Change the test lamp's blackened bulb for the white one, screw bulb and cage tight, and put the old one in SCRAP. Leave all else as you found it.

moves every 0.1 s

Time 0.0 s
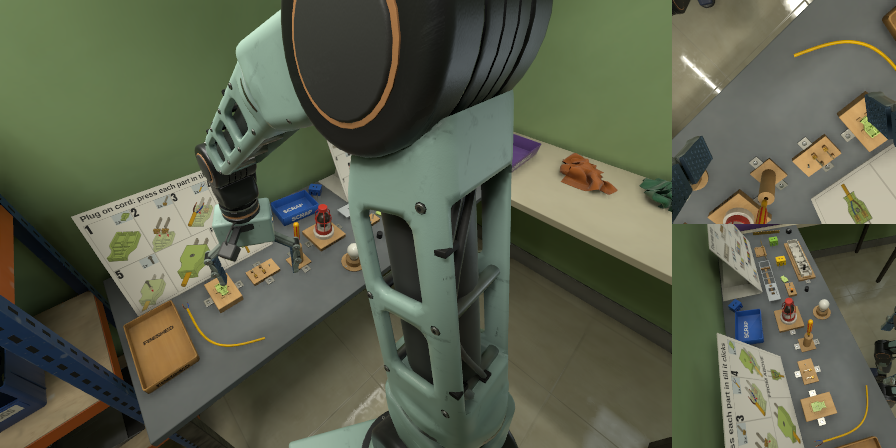C543 R459624344500600501402500478138e508506288

R500500500500500500495
R503500505500506500500
R507499512500514500484
R513499523500526500500
R518498532500537500482
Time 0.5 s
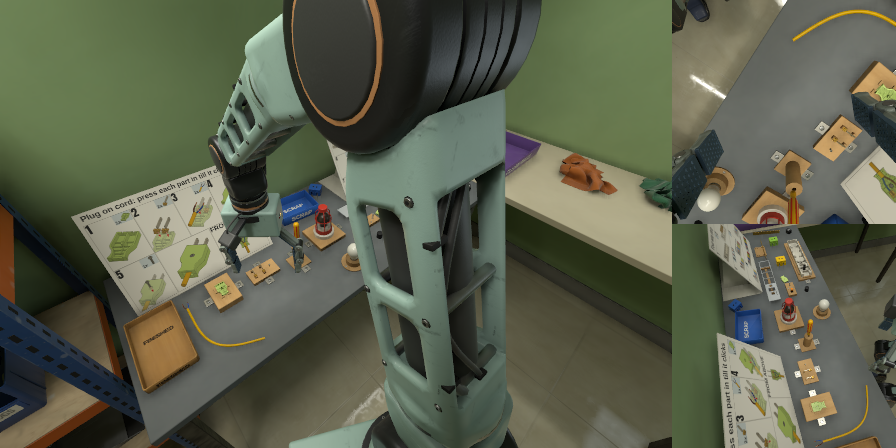C543 R463624351500600501400500506120e508507290

R521498539500545500500
R524497542500549500482
R524498543500551500500
R524498544500551500484
R522500544500551499500
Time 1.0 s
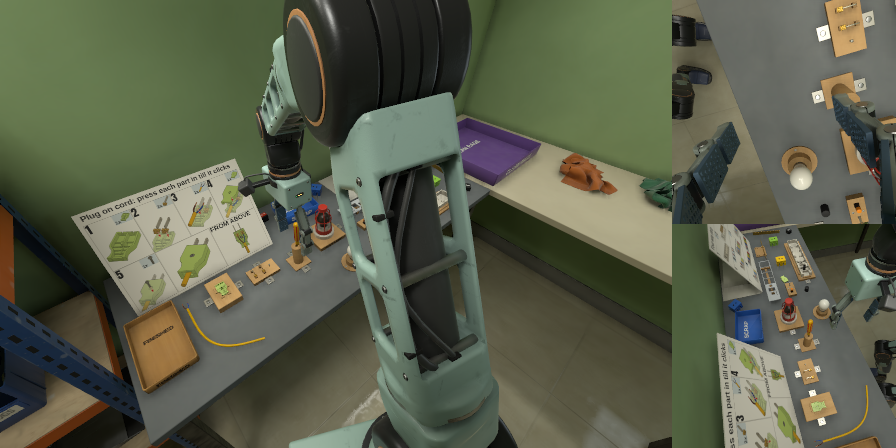C543 R476623374499600500446500584089e505512300

R520501545501551499488
R518502546501551500500
R518503546501551500492
R517504547501551499500
R513506547501550499493
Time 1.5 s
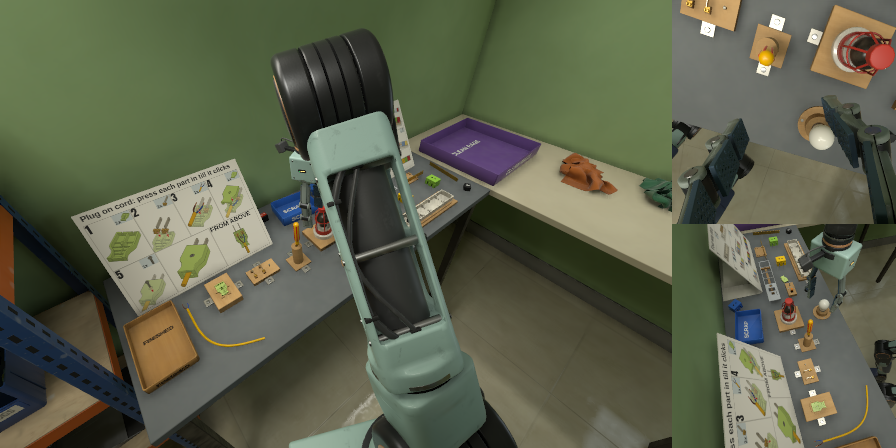C543 R486624399500600500538500593073e499523315

R511508549501551500500
R510510549501551500500
R509510546501548500500
R505510543501544500500
R503509535501535500500
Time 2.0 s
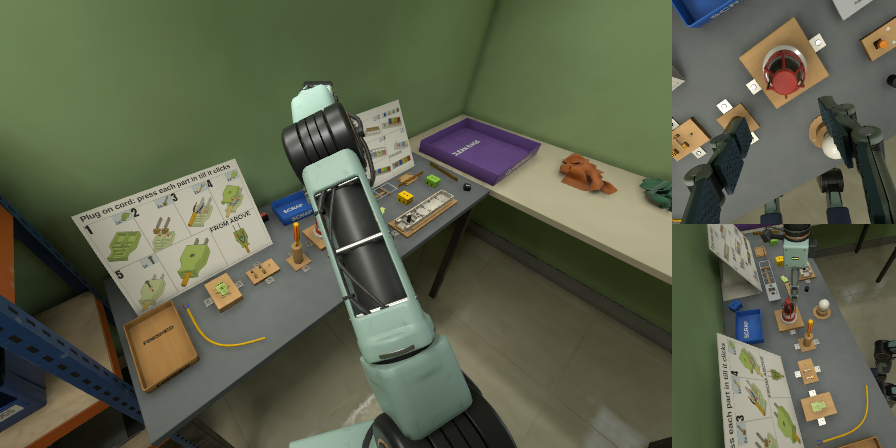C543 R490628421500600499593500535068e497546335

R503507524501523500500e500533518
R501502513501513500500e492525509
R498500506501505500500e492512503
hold
hold
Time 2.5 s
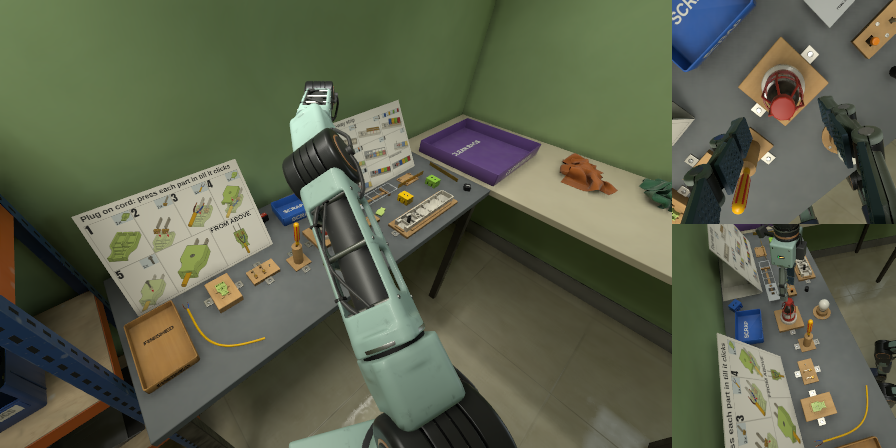C543 R491631428500600500599500513068e495557341

hold
R500508499500500500493
R499516498500500500482
R499523497
R499525497500500500485
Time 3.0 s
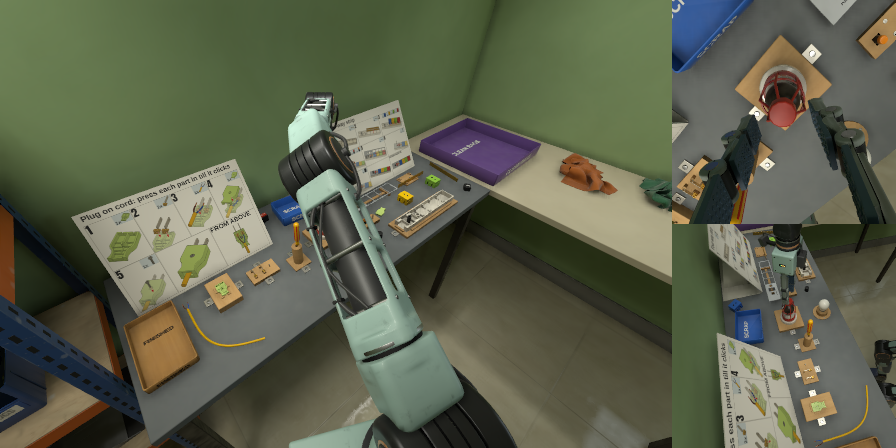C543 R490636427500600500599500513051e494558340

R499521498
R499514499
R500507499
hold
hold
R500499500500500500460
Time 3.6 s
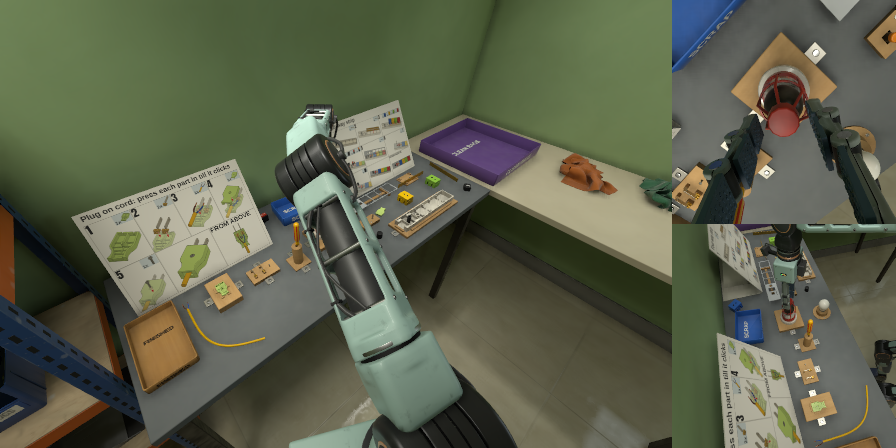C543 R490643427500600500599500513046e492559340

R500500500500500500460
R500500501500500500460
R500500500500500500464
hold
hold
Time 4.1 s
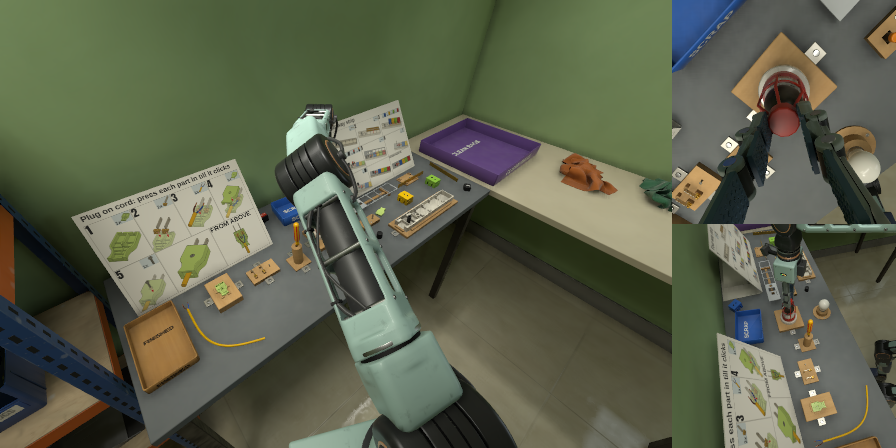C543 R490643427500600500599500513028e492559340

R500500500500496500500
R500500500500476500500
R500500500500454500500
R500500501500444500500
R500500501500442501500
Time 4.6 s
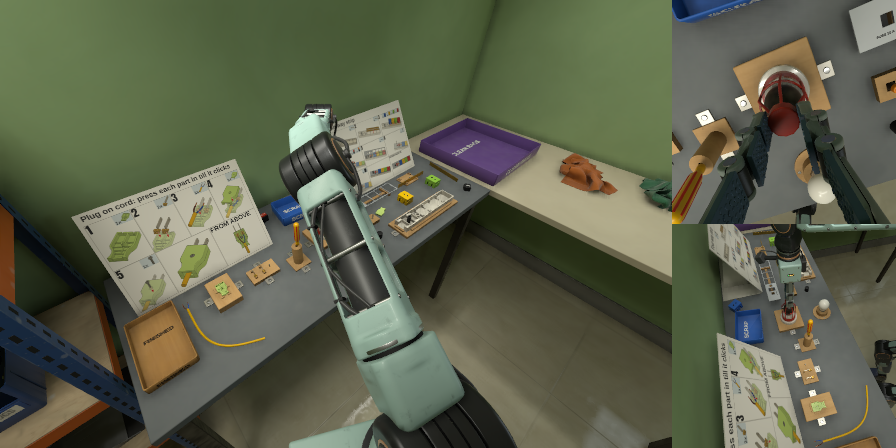C543 R490643427501600500578500563028e494558340

R500500500500441501500
R500500500500443501500
R500500500500443501500
R500500500500442501500
R499500500500442501500
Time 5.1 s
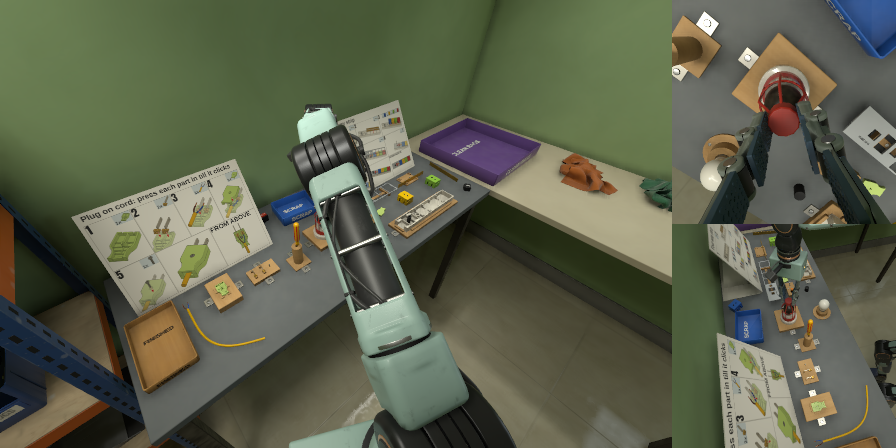C543 R490643427500600500491500600028e498555341

R499499500500442500500
R499499500499442500500
R500499500499443501500e506501502
R500499500499443501500
R499499500500442500500
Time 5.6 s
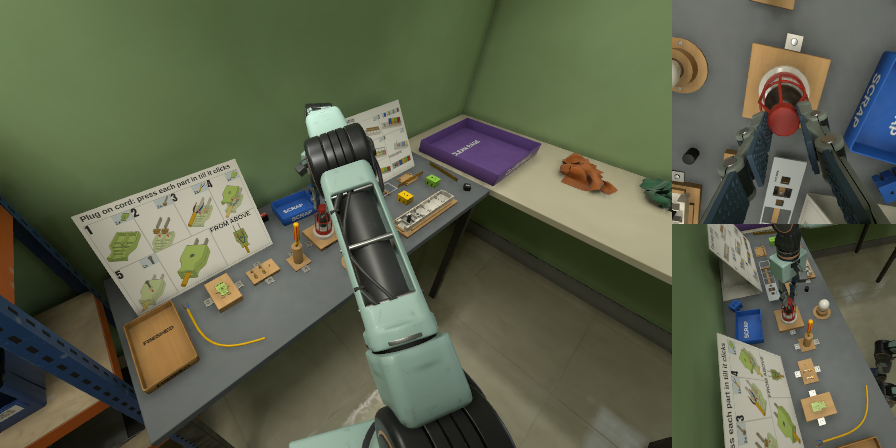C543 R490643427500600500408500539028e502555342

R499499500500443501500
R500499500500442501500
R500499500500442501500
R500499500500443501500
R499499500500443501500
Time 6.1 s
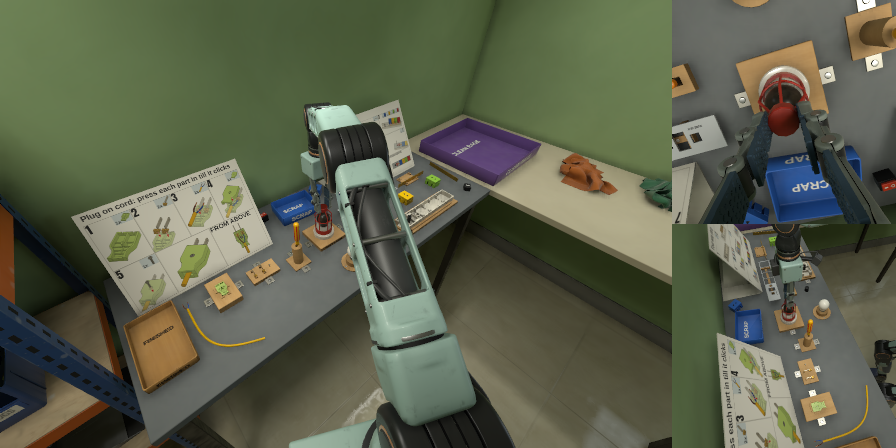C543 R490643427501600500429501430028e507554342

R499499500499442501500
R500499500499443501500
R500499500500443501500
R500499500500442501500
R499499500500442500500
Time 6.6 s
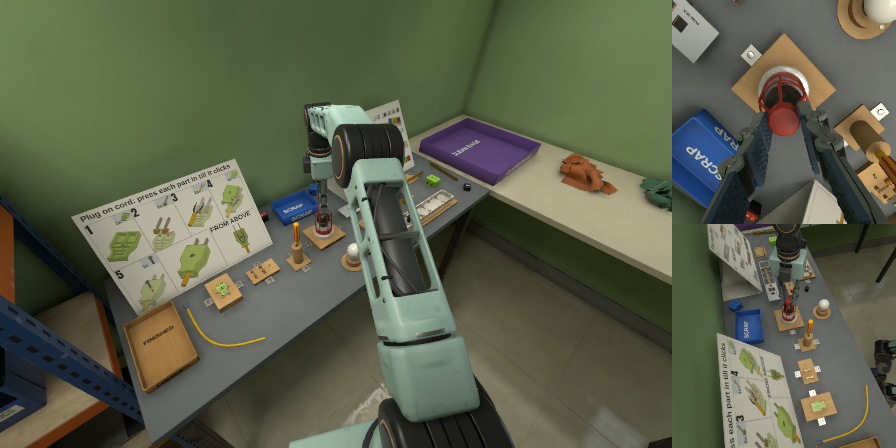C543 R490643427500600500518500402028e512554344

R499499500500443500500
R499499500500443501500
R499499501499443501500
R499499501500445501500
R499499501500460501500
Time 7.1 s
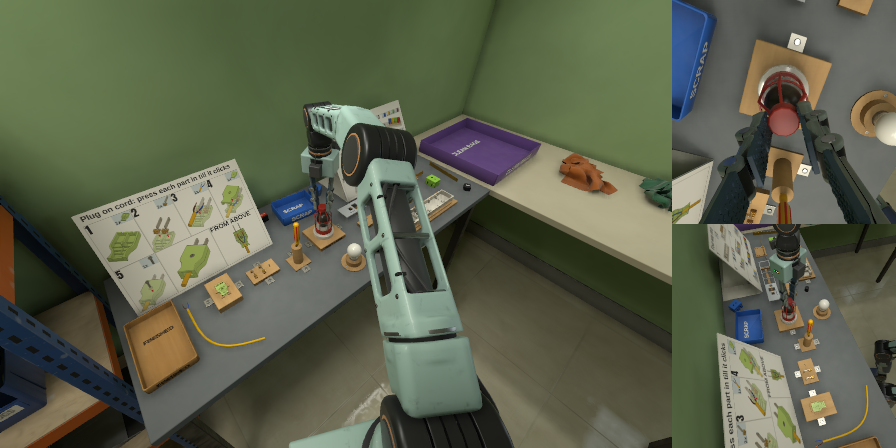C543 R490642427500600500598500479028e516555345

R499499501500476501500
R499499501500482501500
R499499501501484501500
R499499501501484501500
R498500500500484501500
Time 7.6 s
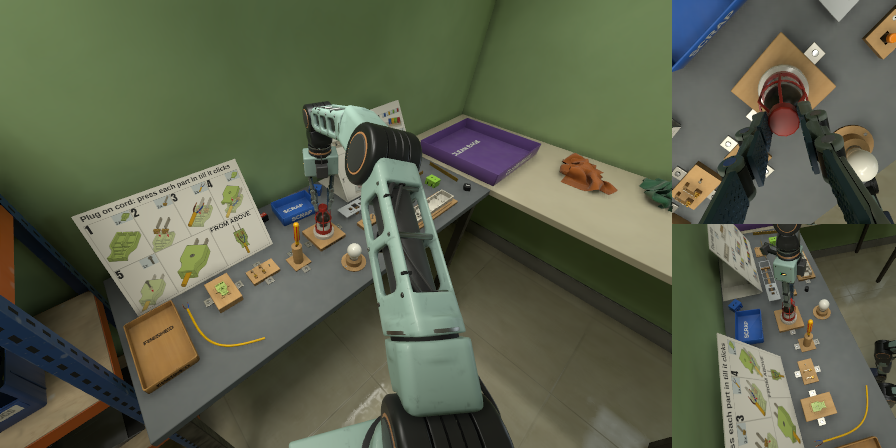C543 R490642427501600500599499516028e517555345

R498500500500485501500e517508505
R498499501500490501500
hold
hold
R498499501501501501514
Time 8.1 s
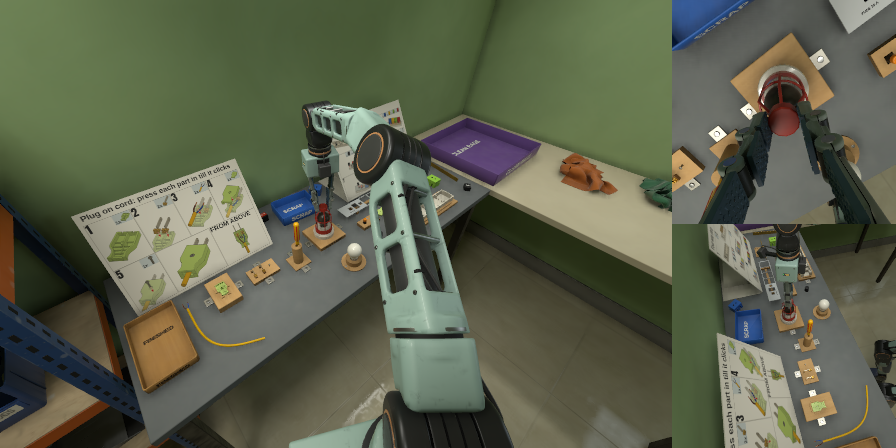C543 R490642427501600500595499531028e521558347

hold
hold
hold
R501500499499503500500
R501500499500522500500
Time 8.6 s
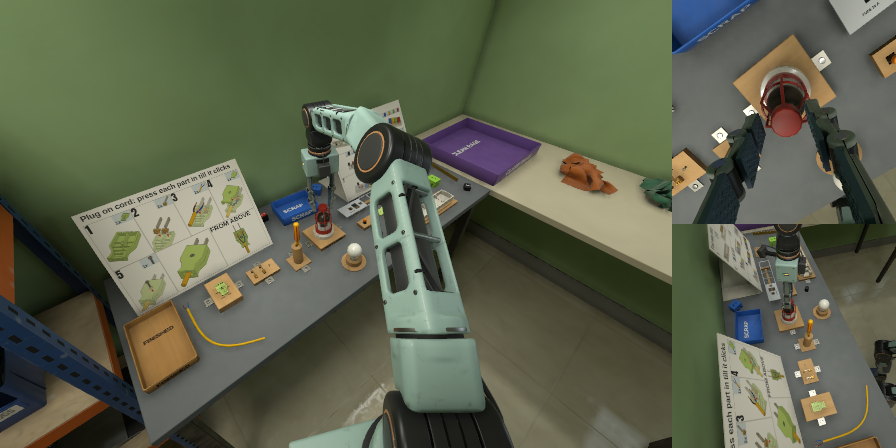C543 R490642427500600500596500529042e522557346

R500501500500544500500
R500500500500555500500e496499499
R500500500500557500500
R500500500500558500500
R500500500500557500500
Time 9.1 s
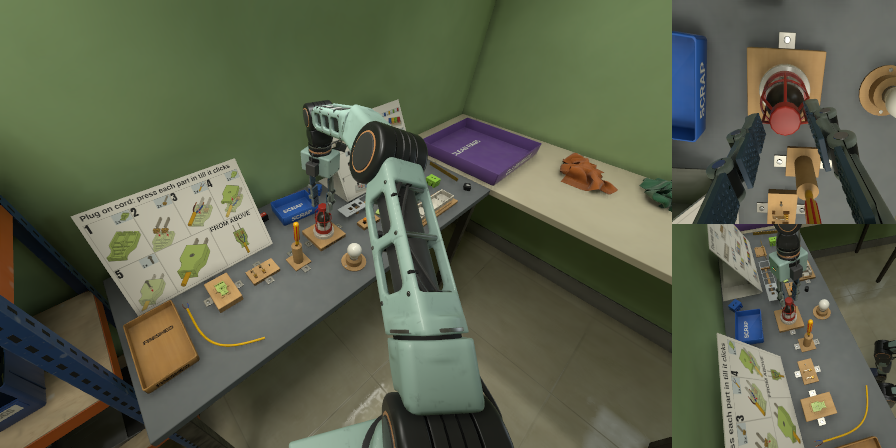C543 R490642427500600500585500447042e519555345

R500500500500558499500
R500500500500557499500
R500500500500557500500
R500500500500558500500
R500500500500558500500
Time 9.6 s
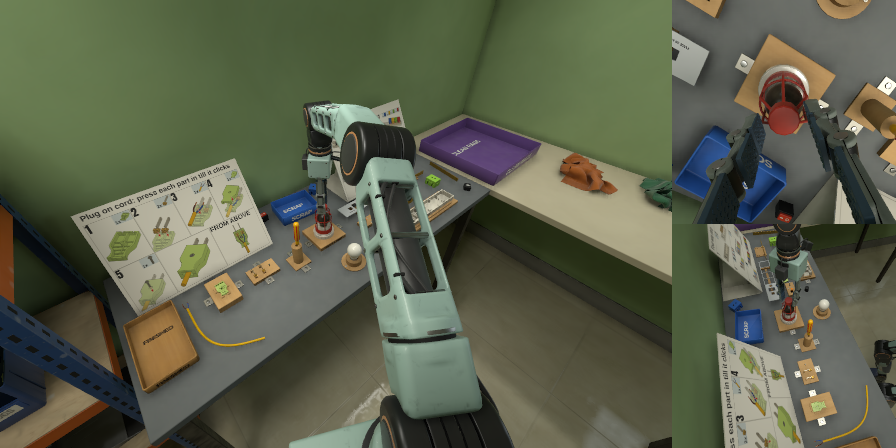C543 R490642427500600500492500400042e515554344

R500500500500558500500
R501500500500558500500
R500500500500557499500
R500500500499558499500
R500500500500558500500
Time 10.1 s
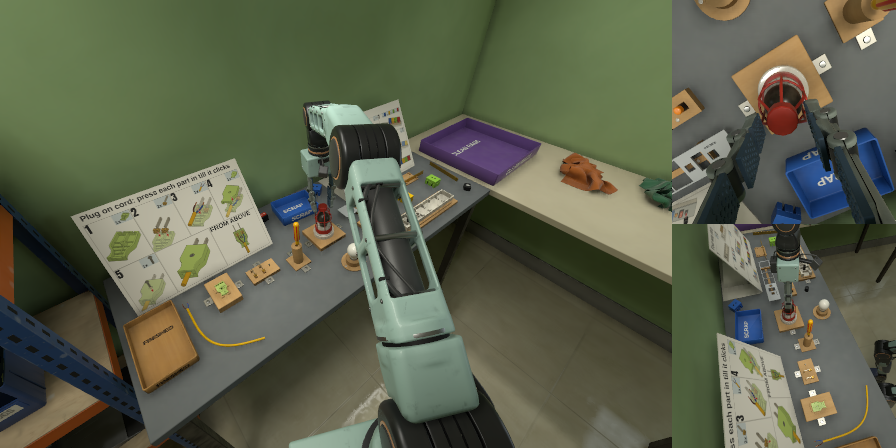C543 R490642427500600500408500460042e510554343

R500501500500558500500
R500500499500557500500
R500500500500558500500
R500500500500559499500
R500500500500557499500
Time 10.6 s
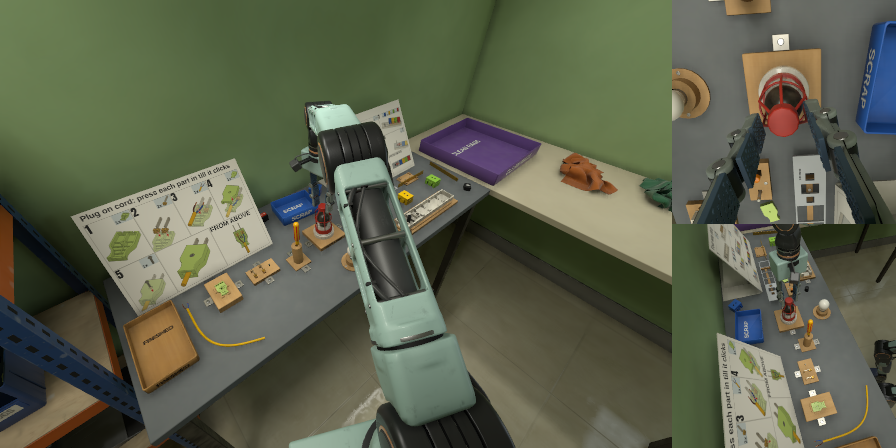C543 R490642427500600500422500563042e505554342

R500500501500557500500
R501500500500558500500
R500500500500558499500
R499500500500559499500
R500500500500557500500
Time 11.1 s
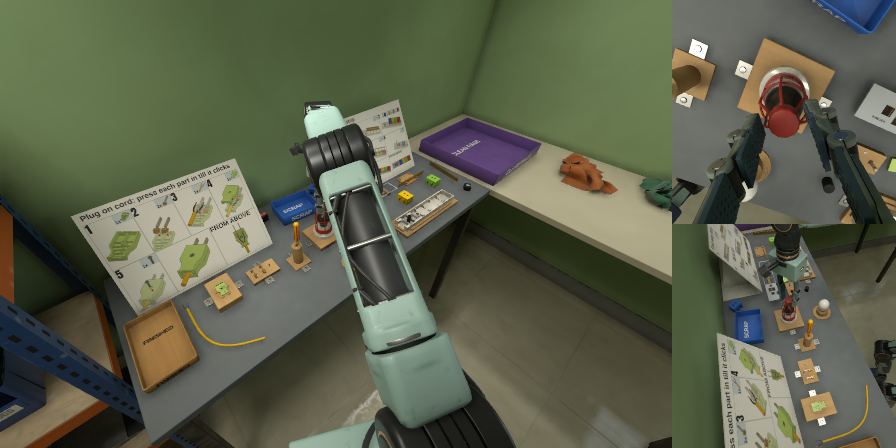C543 R490642427500600500529500596042e501555342

R501500500500558500500
R501500500500556499500
R499500500500542499500
R500501500501525500500
R501500500501517500500
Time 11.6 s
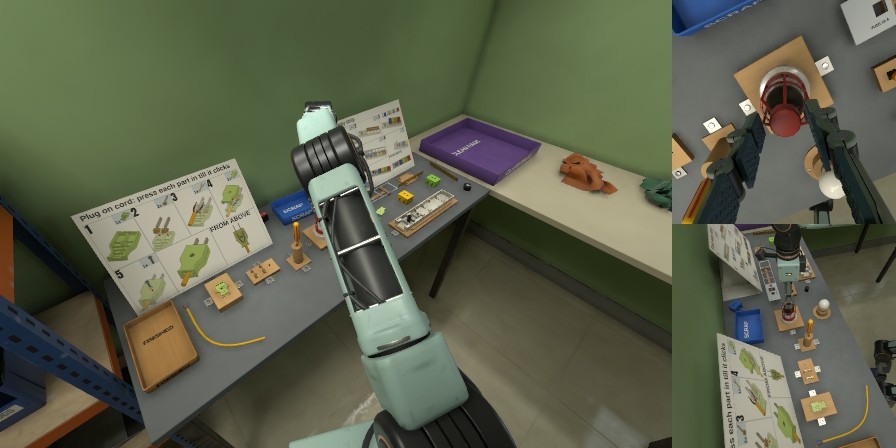C543 R490642427500600500591500542042e498556341

R500500500500515500500
R499500500499514500500
R500501500500515500500
R501501500500515499500e486507498
R501499500500512500460e478513497
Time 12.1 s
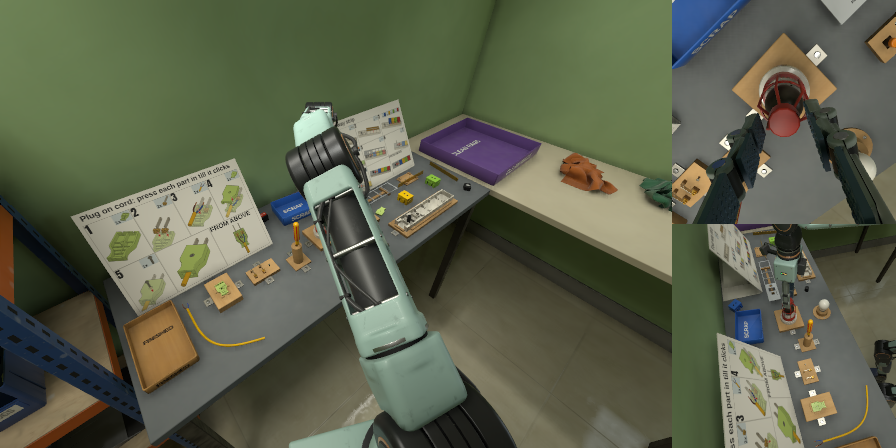C543 R490642427500600500599500514042e495557340

R498499501500506500460
R499499500500502500460
R501500500500500500466
hold
R500500500
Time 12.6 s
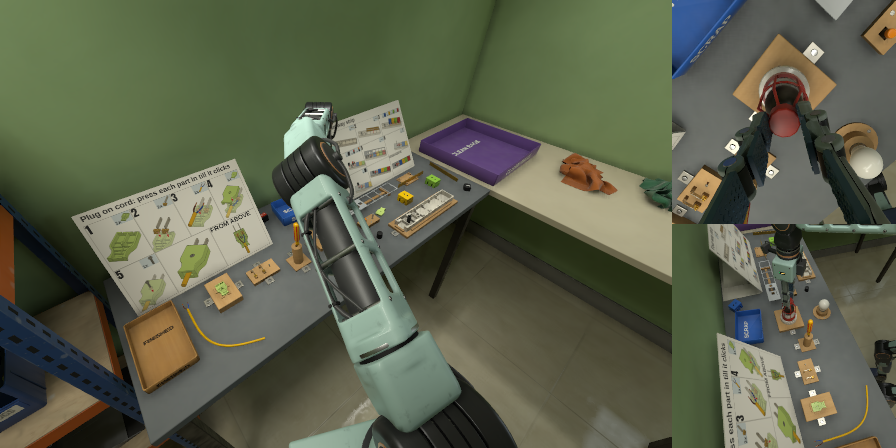C543 R490642427500600500600500508028e491560340

R500500500500491500500
R500500500500469500500
R500500500500450500500
R500500500500443500500
R500500500500441501500
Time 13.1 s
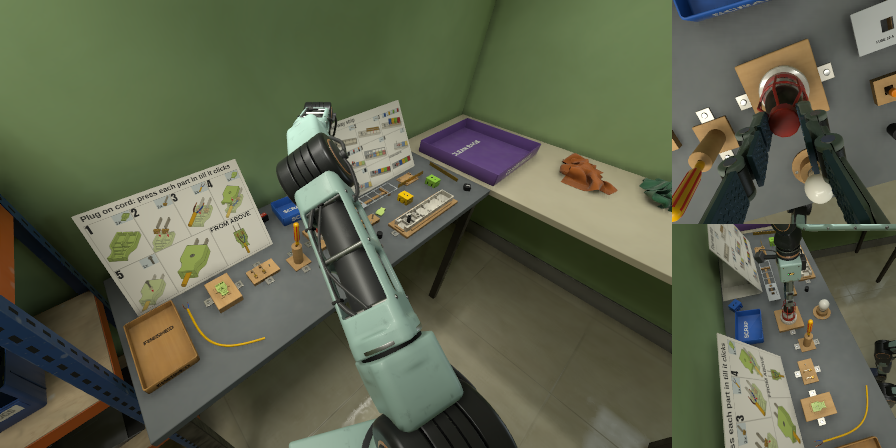C543 R490642427500600500576500565028e493558340

R501500500500441501500
R501500500500441501500
R501500500500441500500
R501500501500442500500e505500502
R501500501499442500500
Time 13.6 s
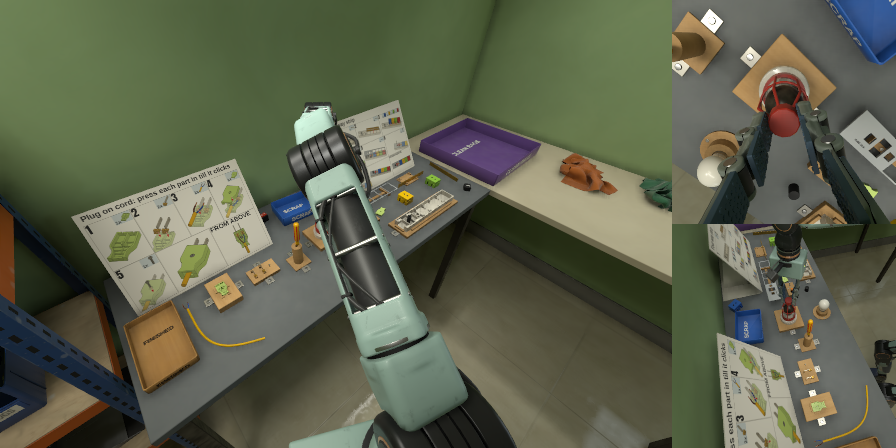C543 R490642427500600500476500597028e497556340

R501500501500442500500
R501500501500442500500
R501500501500441500500
R501500502500442500500
R501500502500442501500
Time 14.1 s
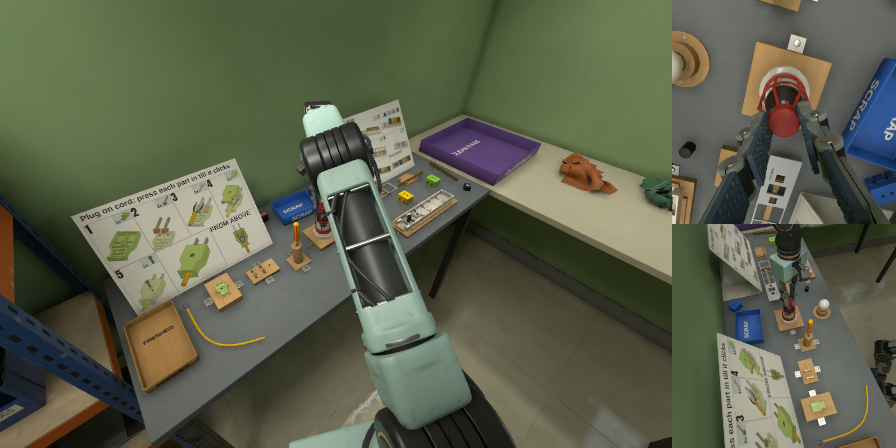C543 R490641427500600500403500523028e501554341

R500500502500442501500
R500501502500441501500
R500501502500441501500
R500501502500442501500
R500501501500442501500
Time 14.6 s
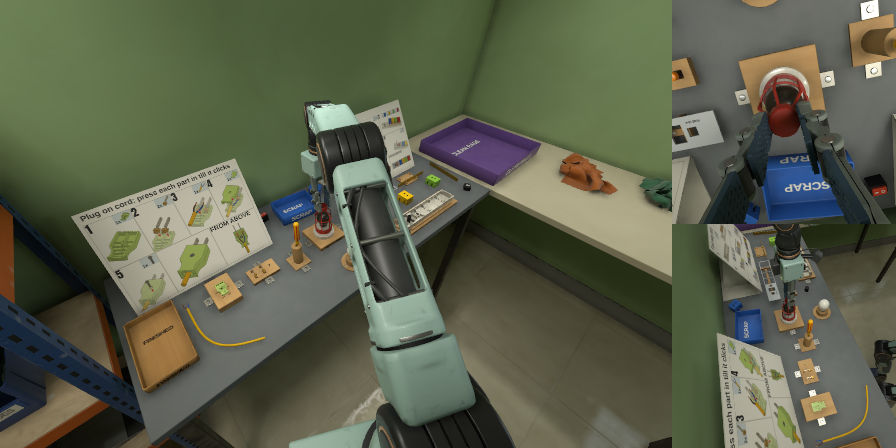C543 R490641427501600500434501425028e506554343

R499501501500441501500
R499501501500442501500
R499501501499441501500
R499501501499442501500e506502502
R499501501499442501500
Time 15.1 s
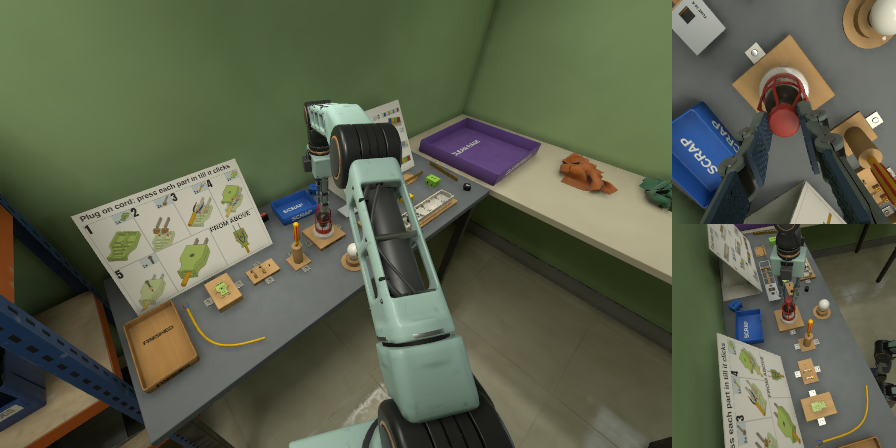C543 R490641427500600500538500407028e510553343

R499501500500442500500
R499501500500442500500
R499501500500442501500
R500501500499448501500
R500501500499464501500
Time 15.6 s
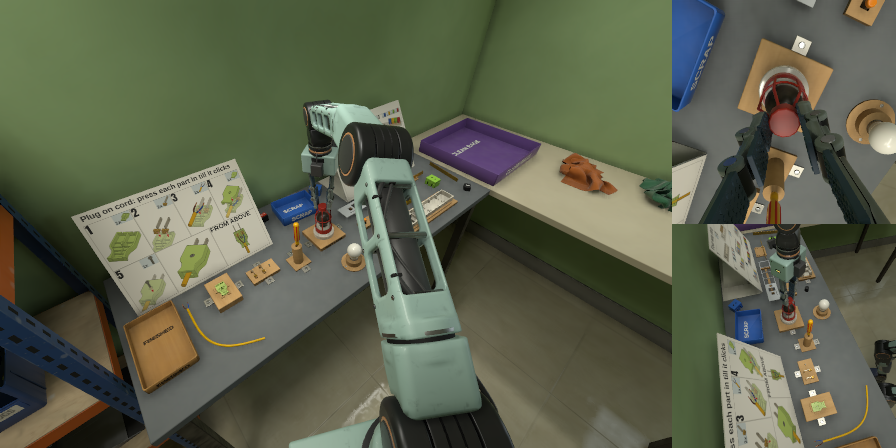C543 R490641427500600500598500479028e514554344

R500501500500479500500
R500501500500485500500
R500501500500485501500
R500501500500485501500e510502502
R499502499500485500500e520508506
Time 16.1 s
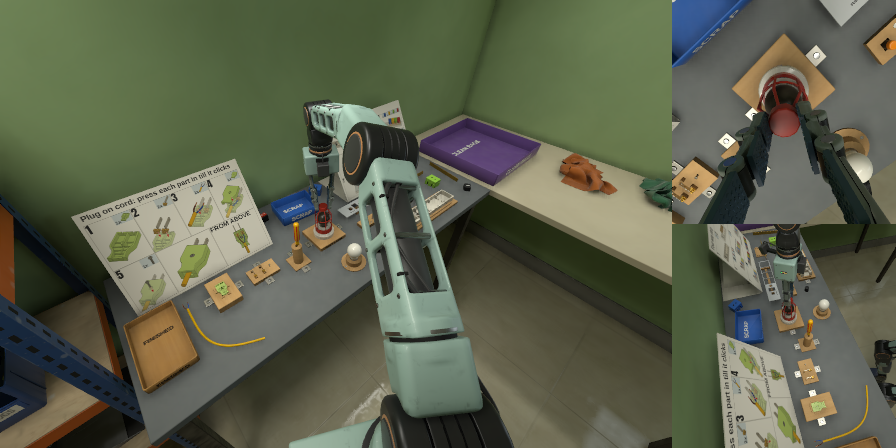C543 R490641427500600500598500521028e517555345

R499502499500485500500e529515509
R500499500500489501500e527516509
R501496501
R501495501
R499497500500500500500
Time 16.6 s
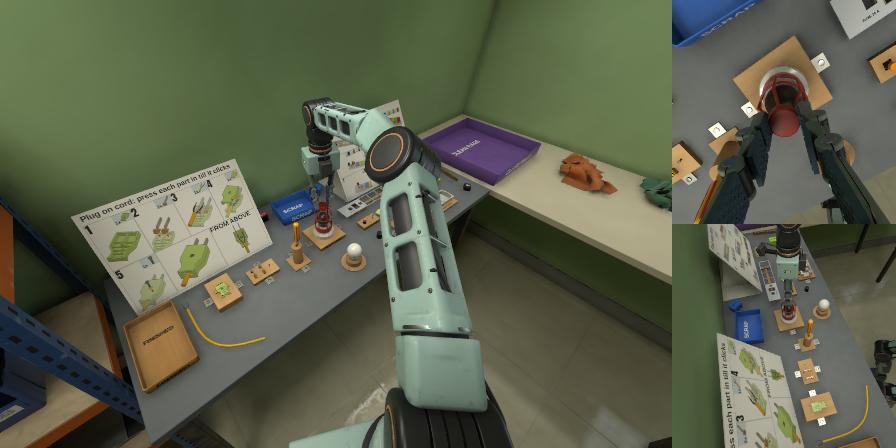C543 R490640427500600500593500536028e526560347

hold
hold
hold
R500492500500501500500
R500482500500504500500
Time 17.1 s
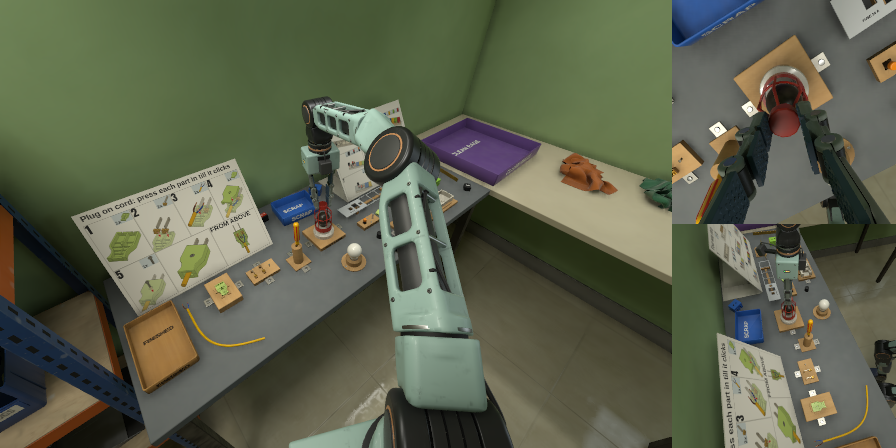C543 R490639427500600500594500535028e526559347

R500473500500515500500
R500468499500528500500
R501464497500537500500
R501465492500541500500
R502476478500546500500
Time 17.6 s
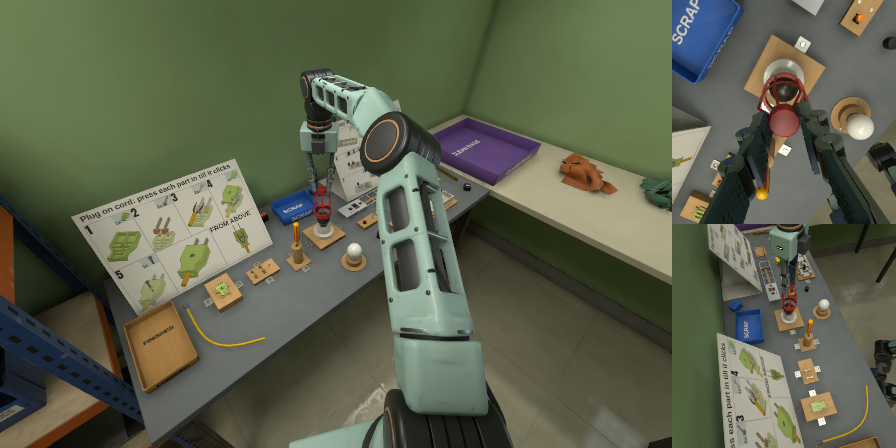C543 R490622426500600501599500483028e524551344

R504488463499550500500e521457475
R507497453499552500500
R506501451499552500500
R505503448499553500500
R506503449499552500500
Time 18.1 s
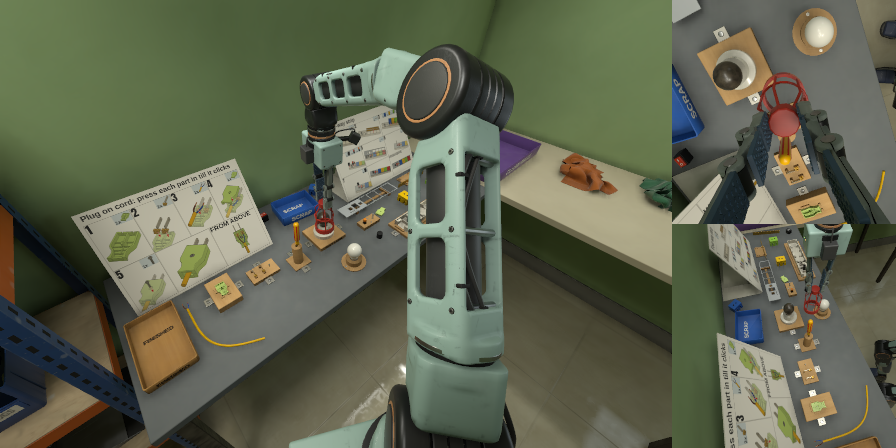C543 R493620402500600501543501410028e532526326

R506504451499552500500
R505507455498552500500
R503514462498551500500
R503521471499551499500
R503530480499552499500
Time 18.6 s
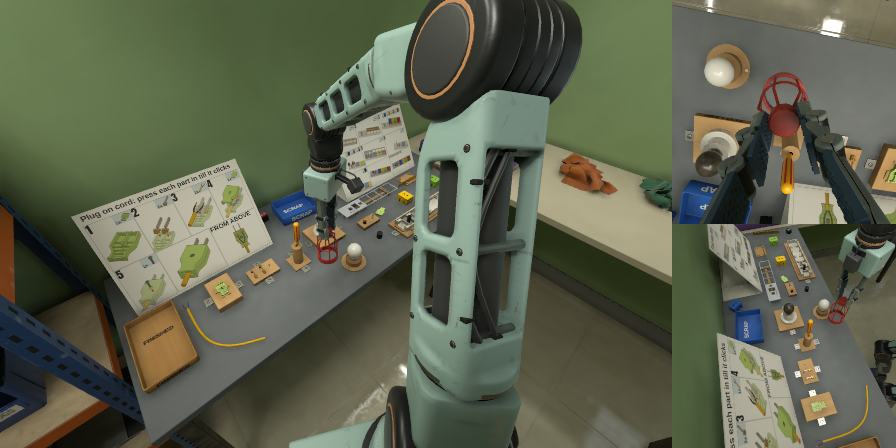C543 R495626380500600501449501414028e527514309

R501536487499552500500
R501540494500549500500
R500539499500544500500
R500531500500534500500
R500522500500522500500
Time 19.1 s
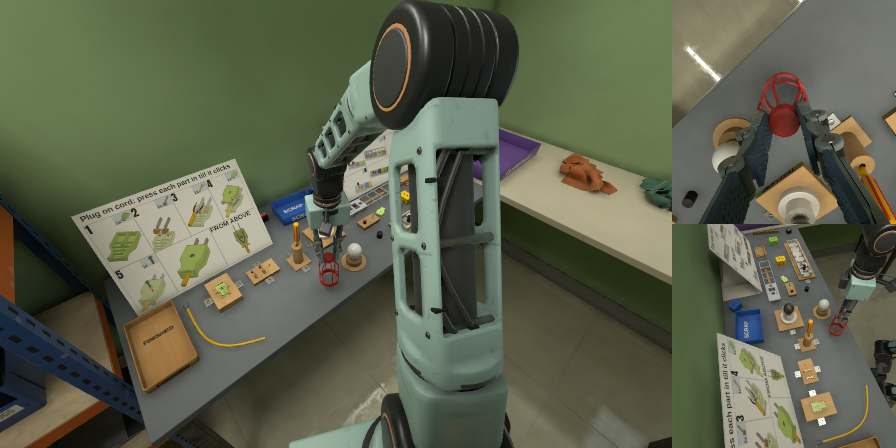C543 R495646376500600500402500480028e521518315

R500515500501510500500
R500511500
R500506500
hold
R500501500
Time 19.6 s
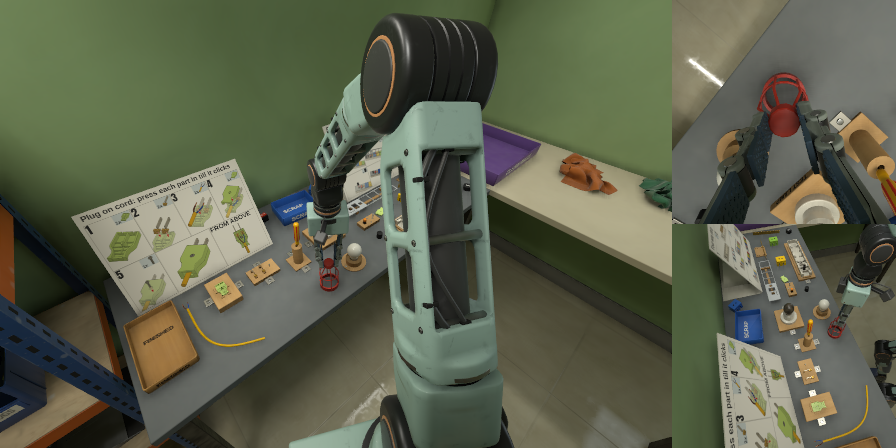C543 R495651376500600500401500489028e519520318

hold
R500501500500500500518
hold
hold
hold
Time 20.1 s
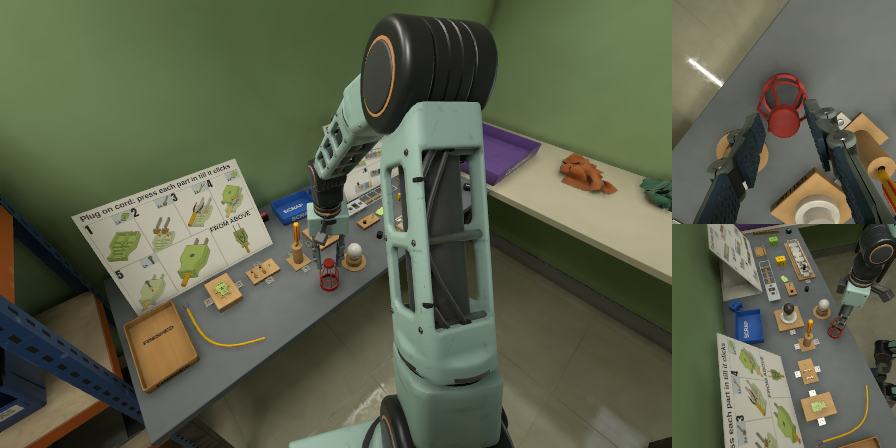C543 R495651376500600500401500489046e519520317

R500498500500502500509
R500488501500511500500
R499479504500523500508e499493490
R498477513500538500500
R497482524499549499500
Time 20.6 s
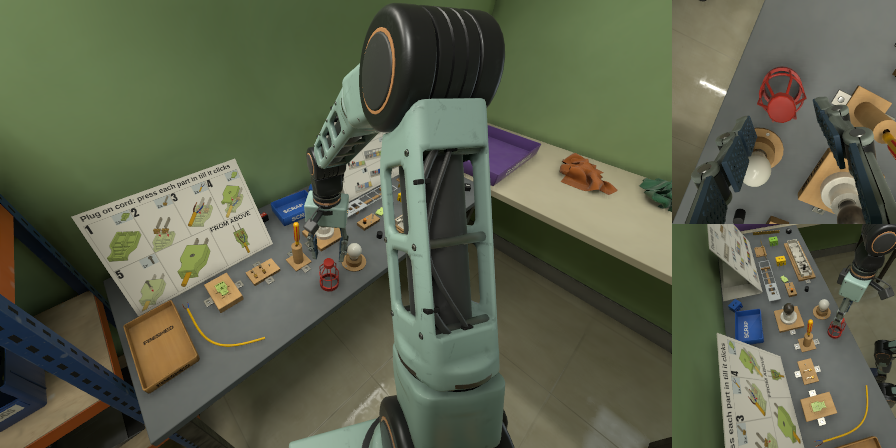C543 R495643379500600501403499524059e518518315

R496491533499553499500
R496498539500555500505
R496501541501555500500
R495500542501555499500
R495500542501555499500
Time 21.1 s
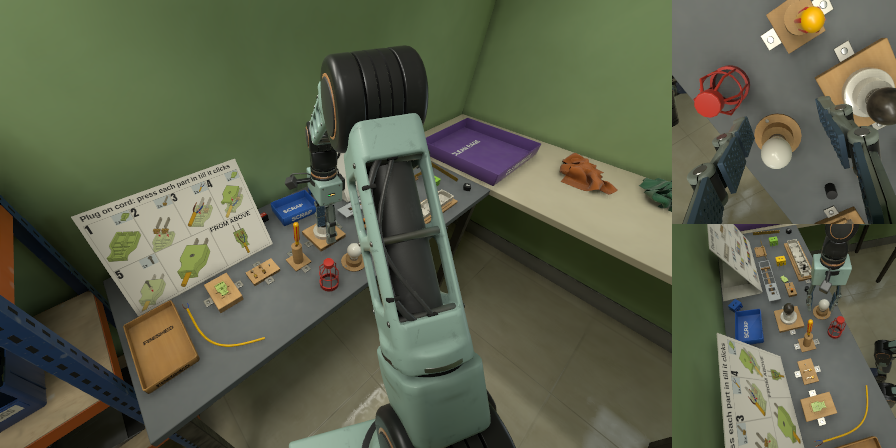C543 R493641399500600499470501595064e507528325

R495501542501555500503
R496501541501555500500
R495501541501555500500
R496506538501555500500
R496513533501553500492
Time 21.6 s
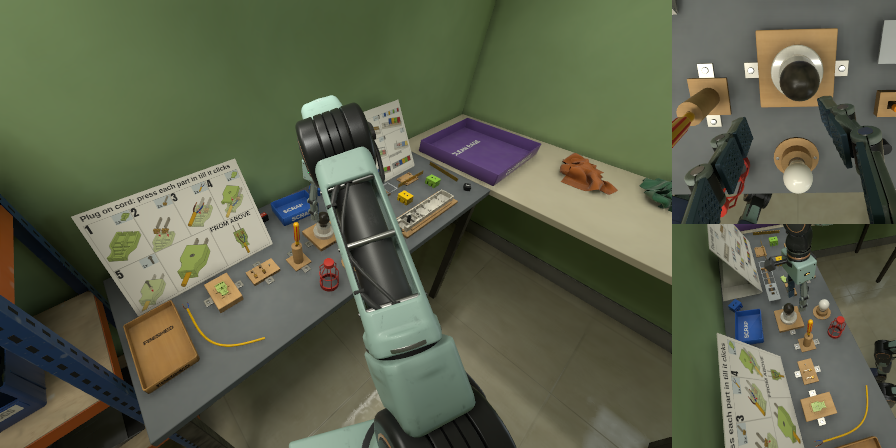C543 R491642421500600499567501574067e500548338

R498525521501548499500
R499534509501540499500
R500532503501529500500
R501523501501520500500e488513500
R501511501501511500500e487508497
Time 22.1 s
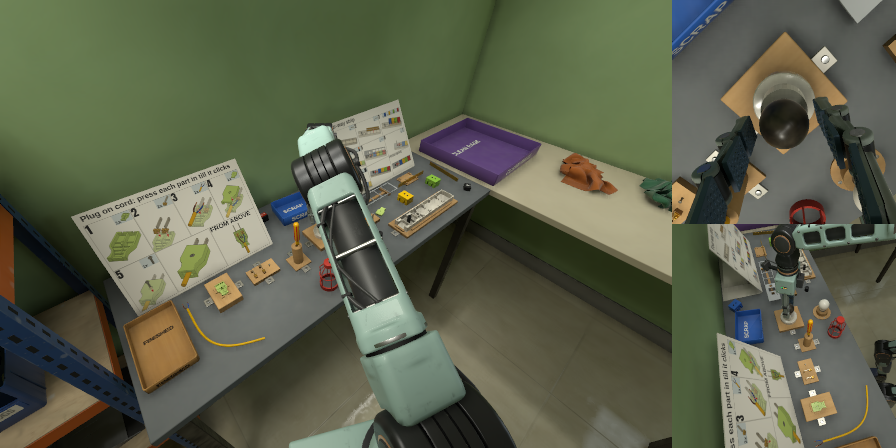C543 R490657427500600499599500516059e496563343

R499503500
hold
hold
R499500500500499500460
R500500500500499500460
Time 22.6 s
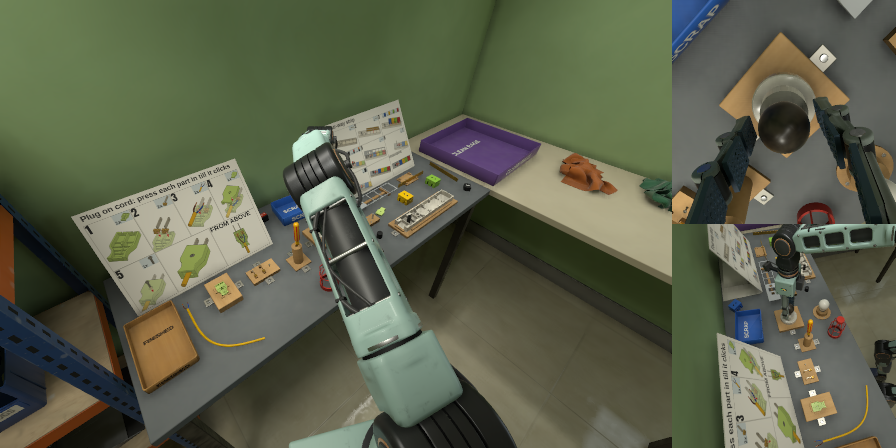C543 R490658427500600500599500513058e494564343

R500500500500500500460
R500500500500500500460
R500499500500500500490
R500500500500500500490
R500500500500496500490
